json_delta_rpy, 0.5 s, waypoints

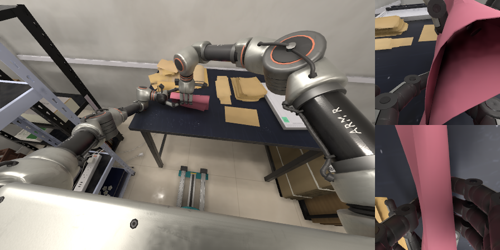R 660 78 865, 20 -1 -98, -98 3 -20, 20, tips 0 -21 145, 23 18 147, 0 17 147, -23 16 147. L 692 123 814, -2 -99 -13, -99 4 -14, 1, tips 0 10 146, 23 -87 140, 0 -9 147, -23 -74 147. Camera 124 10 1320, 61 8 -79, 13 -99 0

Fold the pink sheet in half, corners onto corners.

{"right": {"position": {"x": 21.1, "y": 0.2, "z": 4.8}, "rotation": {"roll": 0.5, "pitch": 6.2, "yaw": -0.1}, "grip": 0.13, "thumb": {"thumb_x": 0.0, "thumb_y": 1.9, "thumb_z": -0.3}, "index": {"index_x": 0.0, "index_y": -0.8, "index_z": 0.0}, "middle": {"middle_x": 0.0, "middle_y": -1.9, "middle_z": -0.6}, "ring": {"ring_x": 0.0, "ring_y": -0.9, "ring_z": -0.6}}, "left": {"position": {"x": 0.8, "y": 0.9, "z": 1.4}, "rotation": {"roll": 3.6, "pitch": -0.1, "yaw": 0.0}, "grip": 0.00, "thumb": {"thumb_x": 0.0, "thumb_y": -1.0, "thumb_z": -0.3}, "index": {"index_x": 0.0, "index_y": 0.8, "index_z": -0.3}, "middle": {"middle_x": 0.0, "middle_y": 0.1, "middle_z": 0.2}, "ring": {"ring_x": 0.0, "ring_y": 0.1, "ring_z": 0.1}}}
